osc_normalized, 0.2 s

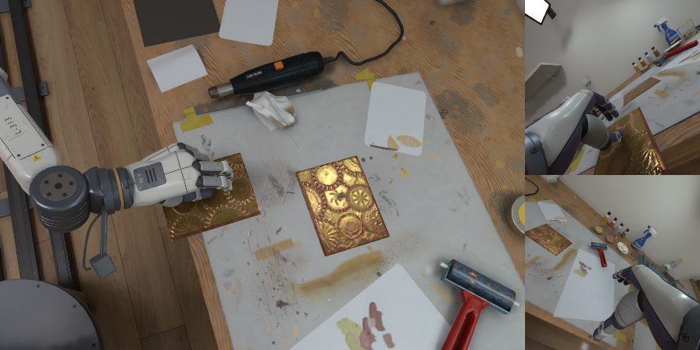R 585 -227 218, 0 0 -100, 100 0 0, 96, tips 15 -12 123, 21 106 124, 4 106 125, -13 107 122, -28 104 102. L 583 129 30, 62 0 -78, -78 -1 -62, 24, tips 15 -27 125, 23 -66 125, 7 -67 125, -10 -40 66, -21 -39 59. Camera 547 -96 694, 16 31 -94, 95 -31 6

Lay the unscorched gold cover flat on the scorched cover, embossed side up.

[0.000, 0.000, 0.000, 0.000, 0.000, 0.000, -1.00, 0.000, 0.000, 0.000, 0.000, 0.000, 0.000, 0.000, 0.000, 0.000, 0.000, 0.000, 0.000, 0.000, 0.000, 0.000, -0.056, -0.004, 0.069, 0.001, -0.066, 0.000, 0.31, 0.003, 0.007, 0.000, 0.000, 0.000, 0.000, 0.000, 0.000, 0.000, 0.000, 0.000, 0.000, 0.000, 0.000, 0.000]
